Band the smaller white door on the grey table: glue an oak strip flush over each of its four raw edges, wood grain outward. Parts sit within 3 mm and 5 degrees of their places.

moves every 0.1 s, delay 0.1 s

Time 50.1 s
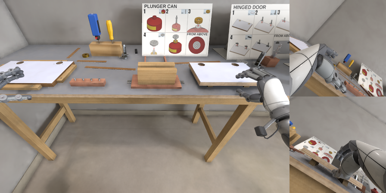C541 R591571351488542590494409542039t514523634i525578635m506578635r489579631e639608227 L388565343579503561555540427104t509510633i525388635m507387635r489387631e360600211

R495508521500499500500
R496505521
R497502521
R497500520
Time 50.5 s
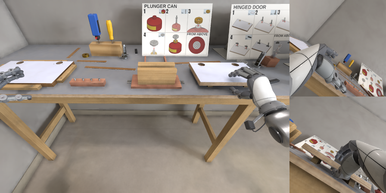C541 R589574360487542590494409541039t514523634i525578635m506578635r489579631e637610235 L388565343579503561555540427104t509510633i525388635m507387635r489387631e360600211

R497499519
R497499517
R499499510
hold
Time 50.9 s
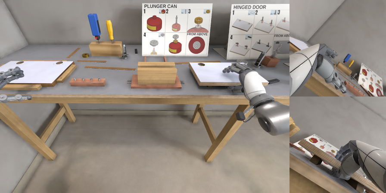C541 R588574368487542590494409542040t514523634i525578635m506578635r489579631e636610244 L388565343579503561555540427104t509510633i525388635m507387635r489387631e360600211

R500499500
hold
Ri500499500m500499500r500498500
Ri500496500m500495500r500495500
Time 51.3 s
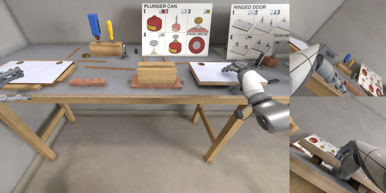C541 R588574370487542590494409541040t514522634i525578635m506578635r489579631e635610245 L388565343579503561555540427104t509510633i525388635m507387635r489387631e360600211

Rr500495500
Rt500500501i500496500m500495500r500495500
Ri500496500m500495500r500495500
Ri500496500m500495500r500495500
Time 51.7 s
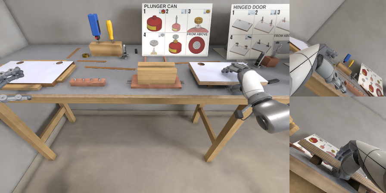C541 R588574370487542590494409541035t514522634i525574635m506573635r489573631e635610245 L388565343579503561555540427104t509510633i525388635m507387635r489387631e360600211

Ri500496500m500495500r500495500
Ri500496500m500495500r500495500
Ri500496500m500495500r500495500
Ri500496500m500495500r500495500
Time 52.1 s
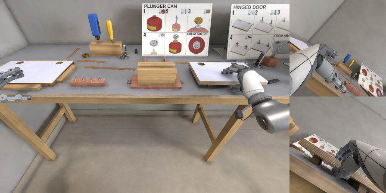C541 R588574370487542590494409541029t514522635i525569635m506567635r489567631e635611245 L388565343579503561555540427104t509510633i525388635m507387635r489387631e360600211

Ri500496500m501500500r500495500
Ri500496500m500501499r500495500
Ri500495500r500499500
R501499499499500500500t501511498i500497499m499497499r500498499
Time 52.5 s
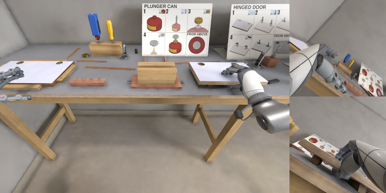C541 R588574370487542590494409541028t514522635i525565636m507566635r489563632e635611245 L388565343579503561555540427104t509510633i525388635m507387635r489387631e360600211

Rt502524494i499491496m500493498r500496498
Rt504535489i497484493m500490497r500494498
R500498500t503533489i497481492m500489496r500493497
R500489501497500500500t502527492i497480492m499487495r500491497
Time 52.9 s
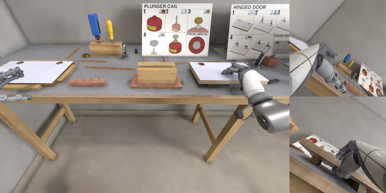C541 R588574370487541590494409541018t516532632i525565635m507566635r489564632e635610245 L388565343579503561555540427104t509510633i525388635m507387635r489387631e360600211

R500477502495500500500t501526492
R500467504492500500500t501526491
R500461505490500500500t502528490i497485493m500492496e518457526
R500459506486500500500t502530489i498487494m500494497e517448530
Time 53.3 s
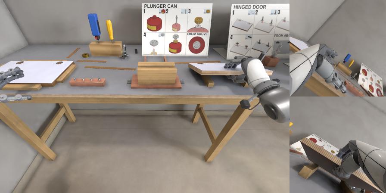C541 R588564372487549586494413548014t515530634i524560634m506560634r489559631e640602250 L388565343579503561555540427104t509510633i525388635m507387635r489387631e360600211

R499459506483500500500t502530489
R498460506482500500500t501529489
R496461506482500500500t501529489
R492460504482500501500t501529489
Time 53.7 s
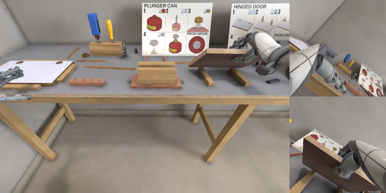C541 R587548375487569571494428569014t515531633i525560634m506560634r489559631e646578263 L388564343579503561555540427104t509510633i525388635m507387635r489387631e360600211

R488459503482501501500t500528490r500495498
R485460502482501500500t500527490e482458542
R482460501482500500500t500527490i497485493r500494498
R479461501482500500500t500527490m500493496
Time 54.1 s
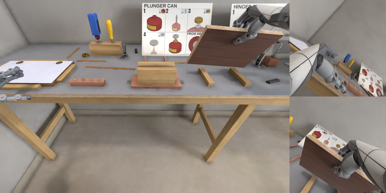C541 R582533376486587548495451587014t515531633i525561634m506561634r488559631e641557280 L388565343579503561555540427104t509510633i525388635m507387635r489387631e360600211

R476461501483501501500t500527490
R468465500484501501500t499527490r501496498
R461471500486500500500t499527490
R456480500490500499500t499527490
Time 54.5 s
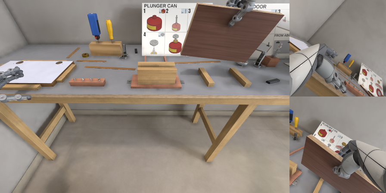C541 R569519376485596523496476597014t515531633i523561634m507560634r489559631e628537296 L388565343579503561555540427104t509510633i525388635m507387635r489387631e360600211

R454488499493501500500t499527490r500495498e465481525
R454494498495501500500t499527490e466488523
R455497499497500500500t498527490
R455498499497500500500t498527490
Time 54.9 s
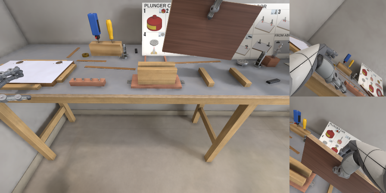C541 R549516375486598512497487599014t515531633i523561634m507560634r489559631e612527307 L388565343579503561555540427104t509510633i525388635m507387635r489387631e360600211

R455498498497500500500t498527490e471485513
R454498498497500500500t498527490i499486494e471482510
R455497498497500500500t498527490
R456497498497500501500t497527490
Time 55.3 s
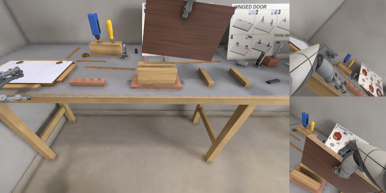C541 R531516375486599508497492600014t515531633i523561634m507560634r489559631e599521313 L388565343579503561555540427104t509510633i525388635m507387635r489387631e361600211

R457498499497500501500t497527490
R464498498497500500500t497527490
R473498498498500500500t497527490
R486497498t497527490
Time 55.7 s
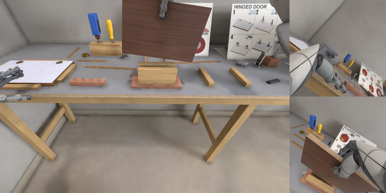C541 R511516375486599502497498600014t515531633i524561634m507560634r489559631e585516317 L389565343579503561555540427104t509510633i525388635m507387635r489387631e361600211

Rt496527490
Rt496527490
Rt496527490
Rt496527490
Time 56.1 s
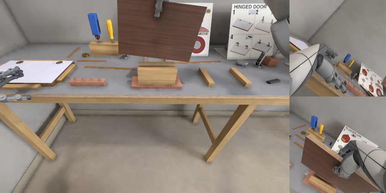C541 R508516375485599502497498600014t515531633i524561634m507560634r489559631e582515318 L389565343579503561555540427104t509510633i525388635m507387635r489387631e361600211

Rt496527490
Rt496527490
R502497498t495527490
R502497498499500500500t495527490
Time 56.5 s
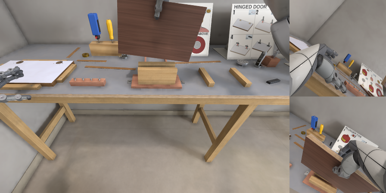C541 R508516375485599502497498600014t515531633i524561634m507560634r489559631e582515318 L389565343579503561555540427104t509510633i525388635m507387635r489387631e361600211

Rt495527490i499487495
Rt495527490
Rt495527490
R500500497501499498500t494527490r500494497
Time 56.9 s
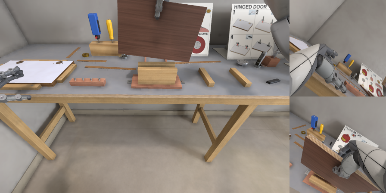C541 R509516375485599501497499600014t515531633i525561634m507560634r489559631e582515318 L389565343579503561555540427104t509510633i525388635m507387635r489387631e361600211

R500506496503498495500t494527490
R499510496504497494500t494527490
R500511496503497494500t494527490
R500512497502498495500t494527490
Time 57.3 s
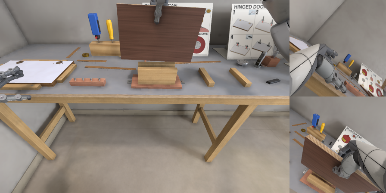C541 R508519374491599504494495600014t515531633i525561634m507560634r489559631e583516318 L389565343579503561555540427104t509510633i525388635m507387635r489387631e361600211

R500512498t494527490
R501511498t494527490i498488495
R501511498t494527490e501511503
R501508498t493527490
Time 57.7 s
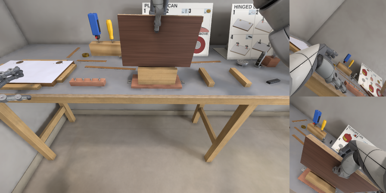C541 R508526374495600506492494599014t515531633i525561634m507560634r489559631e584519318 L389565343579503561555540427104t509510633i525388635m507387635r489387631e361600211

Rt493527490
Rt493527490
Rt493527490
Rt493527490
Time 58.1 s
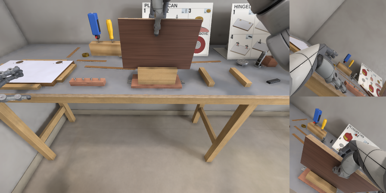C541 R508528374495600506492494600014t515531633i525561634m507560634r489559631e585521319 L389564343579503561555540427104t509510633i525388635m507387635r489387631e361600211

R501504499t493527490
R501515499t493527490
R501523499t492527490
R501527499t492527490
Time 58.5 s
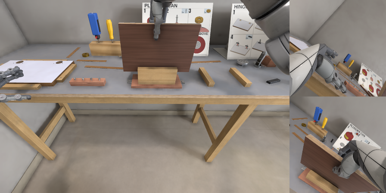C541 R508533374495600506492494599014t515531633i525561634m507560634r489559631e586523319 L389564343579503561555540427104t509510633i525388635m507387635r489387631e361600211

R501524499t492527490
R501516498t492527490
R501508498t492527490
Rt492527490
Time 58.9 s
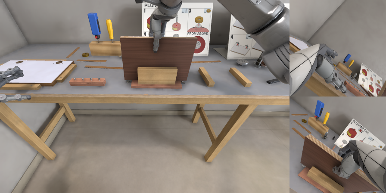C541 R508543374495600506492493599014t515531633i525561634m507560634r489559631e588530320 L389564343579503561555540427104t509510633i525388635m507387635r489387631e361599211

Rt492527490
R501499499t491527490
Rt491527490
R501501499t495514496i499494498m499497499r500497499
Rt500501500i500500501m500500501r500500501
Rt500499500i500501500m500501500r500501500
hold
R501492499t500500499i500501499m500501499r500501499
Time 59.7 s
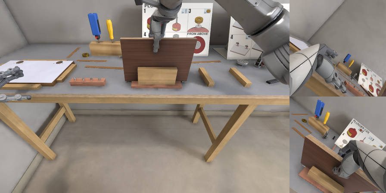C541 R508544374495600506492494599017t515529634i525562635m507561634r489560632e589530320 L389564343579503561555540427104t509510633i525388635m507387635r489387631e361600211

R501476498t500500499i500501500m500502500r500502500e493489500
R511469497502503501500t499496500i500506500m500505500r500505500e500487497
R529477495503508503500t499493501i500511501m500512501r500510500
R545489494505512505500t498491501i500514501m500515501r500515500
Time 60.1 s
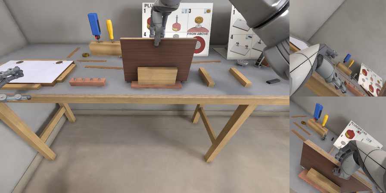C541 R510536374495600507494493600020t515528633i525564635m507563634r489562631e588527320 L389565343579503561555540427104t509510633i525388635m507387635r489387631e361600211

R552501494506514506500t498491501i500514501m500516502r500518500
R554508493505515506500t498490500i500513500m500514501r500513501e544515481
R553510493505515506500t498490500i499512500m500512500r500514500e541517480
R553510493506515506500t498489500i499512500m500512500r500513500e540517477
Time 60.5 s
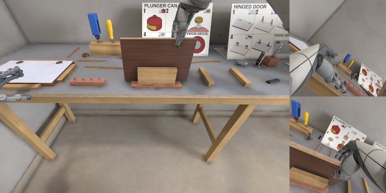C541 R531535372488598517515485598049t513517634i525581636m507582636r489581631e606529312 L389564343579503561555540427104t509510633i525388635m507387635r489387631e360600211

R554510493505515506500t499493500
R554510493505515506500t500497500
R553510493505515506500t500501500r500502500
R553510492505515506500
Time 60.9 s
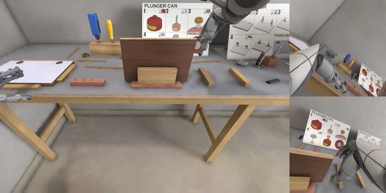C541 R554540370484594529539479590070t511507634i524593636m507593636r489593631e624536300 L388565343579503561555540427104t509510633i525388635m507387635r489387631e360600211

R553510492506515506500e529512467
R553510491506515506500e527514466
R553510491505515506500
R553510490505516506500
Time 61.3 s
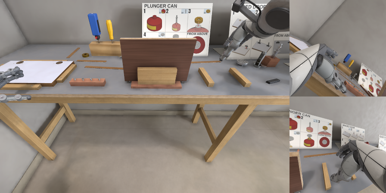C541 R577545367483590541560477576069t512508634i524593636m507594636r489594631e638542285 L388565343579503561555540427104t509510633i525388635m507387635r489387631e360600211

R553510489506516506500
R552510489506515505500
R551510488506515506500
R551510488505515506500
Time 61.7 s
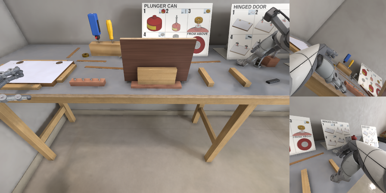C541 R600549364485584552578478558069t512508634i524593636m507594636r489594631e647544267 L388564343579503561555540427104t509510633i525388635m507387635r489387631e360600211

R552510487505515506500
R551510487506515506500
R551511486506516506500
R551510486506516506500
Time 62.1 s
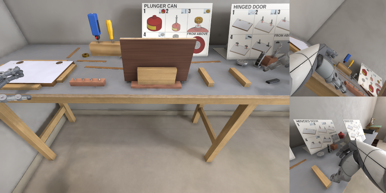C541 R623554359490578562591482537069t512508634i524593636m507594636r489594631e653542249 L388564343579503561555540427104t509510633i525388635m507387635r489387631e360600211

R550510486506516506500e502492472
R550510486506515506500
R551510486505515505500
R549510486505515505500
